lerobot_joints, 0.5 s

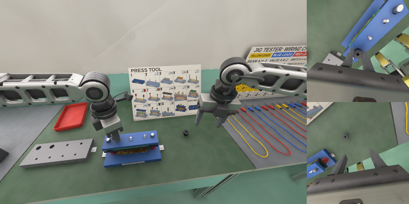R joints 98 64 -94 121 -86 90 -108, 370 -247 158, 0 0 -100, -24 -97 0, 68. L joints 98 37 -99 118 94 -84 -161, 365 108 136, 0 0 -100, -88 -48 0, 25. Torso joints 342. Base. Camera 125 -9 477, 78 -8 -62, -10 -99 0
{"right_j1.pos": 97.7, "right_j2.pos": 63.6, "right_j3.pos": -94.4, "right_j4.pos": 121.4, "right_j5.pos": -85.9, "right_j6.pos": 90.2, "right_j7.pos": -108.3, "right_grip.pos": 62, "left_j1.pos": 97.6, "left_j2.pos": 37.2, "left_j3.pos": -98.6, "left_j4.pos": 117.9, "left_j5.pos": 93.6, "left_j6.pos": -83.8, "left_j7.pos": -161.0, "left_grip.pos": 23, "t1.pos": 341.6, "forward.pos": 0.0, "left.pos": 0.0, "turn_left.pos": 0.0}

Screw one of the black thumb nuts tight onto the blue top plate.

{"right_j1.pos": 97.7, "right_j2.pos": 63.6, "right_j3.pos": -94.4, "right_j4.pos": 121.4, "right_j5.pos": -85.9, "right_j6.pos": 90.2, "right_j7.pos": -108.3, "right_grip.pos": 62, "left_j1.pos": 97.5, "left_j2.pos": 37.2, "left_j3.pos": -98.7, "left_j4.pos": 118.0, "left_j5.pos": 93.3, "left_j6.pos": -83.6, "left_j7.pos": -159.5, "left_grip.pos": 32, "t1.pos": 341.6, "forward.pos": -0.2, "left.pos": -0.1, "turn_left.pos": 0.0}
